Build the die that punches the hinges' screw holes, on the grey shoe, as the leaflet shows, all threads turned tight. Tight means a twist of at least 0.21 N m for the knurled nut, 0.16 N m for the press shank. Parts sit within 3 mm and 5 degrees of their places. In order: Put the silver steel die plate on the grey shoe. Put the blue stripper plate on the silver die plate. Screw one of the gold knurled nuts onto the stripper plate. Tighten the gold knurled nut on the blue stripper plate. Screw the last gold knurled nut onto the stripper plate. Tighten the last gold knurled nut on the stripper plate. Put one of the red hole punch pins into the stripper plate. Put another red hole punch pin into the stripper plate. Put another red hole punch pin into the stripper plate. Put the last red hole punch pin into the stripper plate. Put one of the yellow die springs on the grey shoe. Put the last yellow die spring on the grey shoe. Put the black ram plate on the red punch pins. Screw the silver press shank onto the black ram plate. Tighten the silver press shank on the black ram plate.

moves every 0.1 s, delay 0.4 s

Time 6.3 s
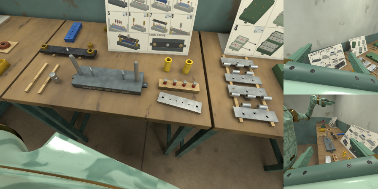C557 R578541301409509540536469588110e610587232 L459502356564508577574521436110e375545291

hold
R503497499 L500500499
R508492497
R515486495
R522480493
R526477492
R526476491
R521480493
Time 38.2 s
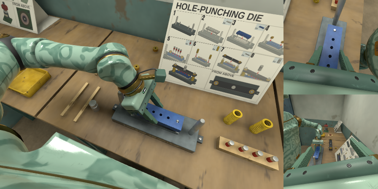C557 R594526295409509540536469588110e620574231 L515602298555581477461500408048e413560323

L499494499499500496500
hold
hold
L499497500
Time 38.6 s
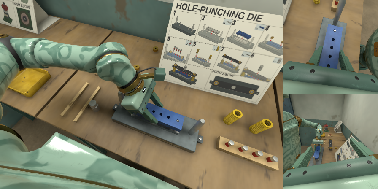C557 R594526295409509540536469588110e620574231 L515601298556579477462500407048e412560322

hold
L499497500499500499500
L499499499499500498500
L499502499499500497500
L499501499
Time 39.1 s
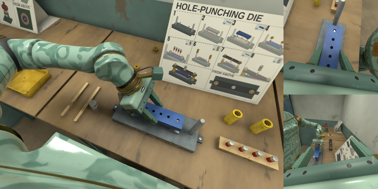C557 R594526295409509540536469588110e620574231 L515601298558578476462500407048e411561321

hold
hold
hold
hold
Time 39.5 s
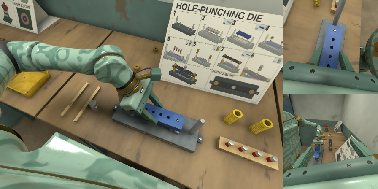C557 R594526295409509540536469588110e620574231 L514602298560576475462500407048e410562320

L499500500
L499504500
L499505499
L499504499
hold
L499498500
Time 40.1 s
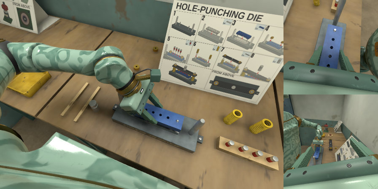C557 R594526295409509540536469588110e620574231 L514604298560576475462500407048e409562320

hold
hold
L500500499500500500514
hold
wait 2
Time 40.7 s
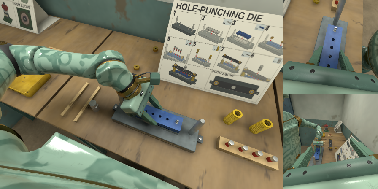C557 R594526295409509540536469588110e620574231 L514606298560576476462500407048e409563320

hold
hold
L499490499
L499480500500499500500
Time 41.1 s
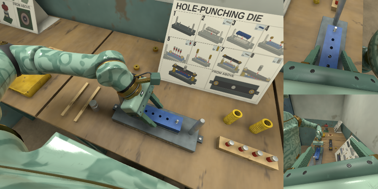C557 R594526295409509540536469588110e620574231 L515606298560576476462500407062e410563320

L497475506500498500500
L494473514500496499500
L489476528500492498500
L485481540499489498500
L484484547499488498500
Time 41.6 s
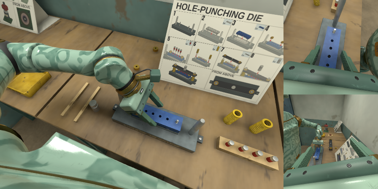C557 R594526295409509540536469588110e620574232 L514600298560576476463500407062e409560321

L487486550499487498500
L491489552500486498500e491490496
L494492553500485497488e495493498
L497495554500485497500
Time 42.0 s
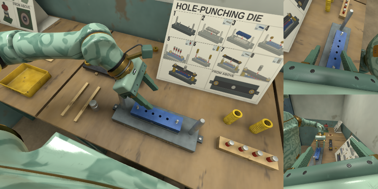C557 R594526295409509540536469588110e620574232 L509590313565575484476500403062e400554317

L501497555500485498500
L503498555501486498500
L504500555501486497500
L505504554501485497500
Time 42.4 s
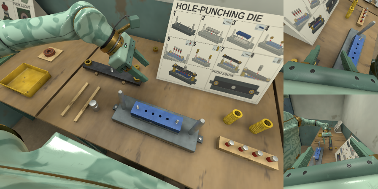C557 R594526295409509540536469588110e620574232 L505586333569572496495499400051e397551316

L507509553501484497500
L511515551502484498500
L514522547502485498500
L517528542502486498500
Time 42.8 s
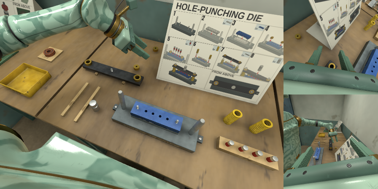C557 R594526295409509540536469588110e620574232 L506586361571569513519499402050e404553320

L518532538502486498500
L518534535501486498500
L517533532502487498500
L514526524502490499500
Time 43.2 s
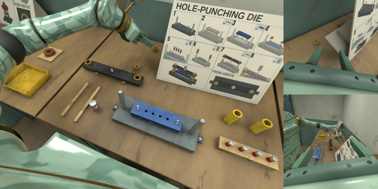C557 R594526295409509540536469588110e620574231 L511594383568567530541499409050e416559324

L510517515501493499500
L505509506
L502503501501499500500
hold
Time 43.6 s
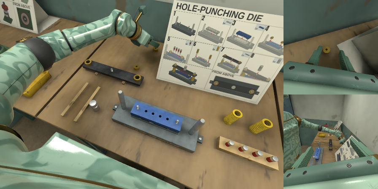C557 R594526295409509540536469588110e620574231 L518608398563565543558499418050e431566326

hold
hold
hold
L499507498
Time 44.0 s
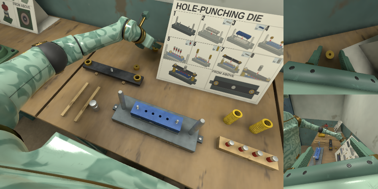C557 R594526295409509540536469588110e620574231 L520612401561564547561499421050e434568326

L498514497
L499515498
L500512499
L500508499
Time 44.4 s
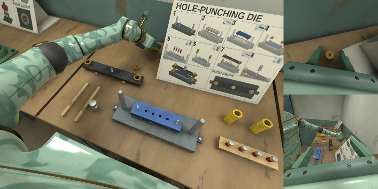C557 R594526295409509540536469588110e620574232 L520613401561564547561499421050e434568326

hold
hold
L499499500500499500470
hold
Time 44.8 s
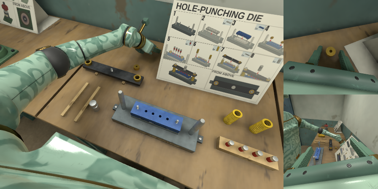C557 R594526295409509540536469588110e620574231 L519619400561564547561499421050e435571325

hold
hold
hold
L500499500500500500493
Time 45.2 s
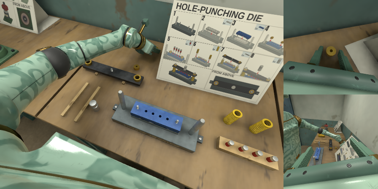C557 R594526295409509540536469588110e620574231 L519619400561564547562499421030e435571324

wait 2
L500491499
L500481499
L499476497
L498475493500501500500
L494480484500505500500
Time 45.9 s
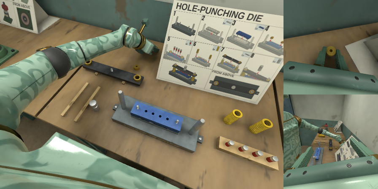C557 R594526295409509540536469588110e620574231 L519617400561564547562499421027e434570325

L491486473500509500500
L488491461500511500500e466494493
L487493452500513500500e462493490
L488494447499514500500
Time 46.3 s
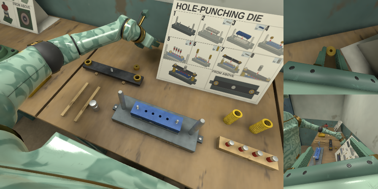C557 R594526295409509540536469588110e620574231 L518607397562564545559499420027e428566325

L491494446499513500500
L495494446499515500500
L499493445499517499500
L502494445499516499500
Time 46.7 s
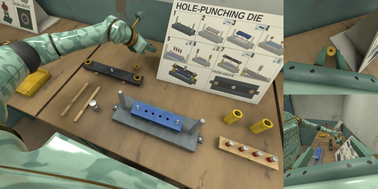C557 R594526295409509540536469588110e620574232 L513603378569564534544500410027e413563321

L504494445500515500500
L505493445500515500500
L505493445499516500500
L507494445499516500500
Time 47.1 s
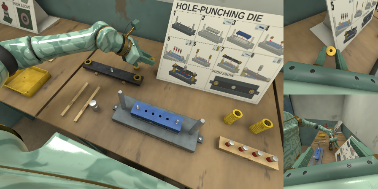C557 R594526295409509540536469588110e620574232 L512600354575563518523499403027e404562317

L509493446500516500500
L513493447500516500500e509500506
L516493448499515500500
L519493450499514500500
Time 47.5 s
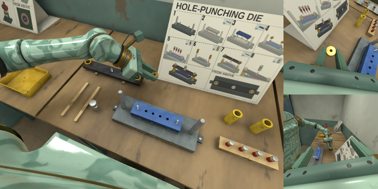C557 R594526295409509540536469588110e620574232 L515597331577563500501499400027e401561316

L521494452500513500500
L521494458500512500500
L519495464500511500500
L512502476500508499500
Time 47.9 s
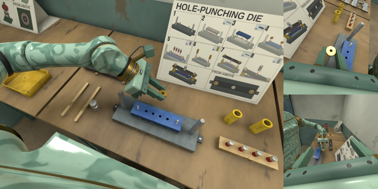C557 R594526296409509540536469588110e620574232 L522595308575564483478499402027e408563319

L505508489
L501506496
hold
hold
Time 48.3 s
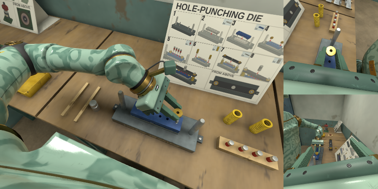C557 R594526296409509540536469588110e620574232 L529594292572563471463500407027e419566323

hold
L500503500
L500506500
L499506500
L499506500
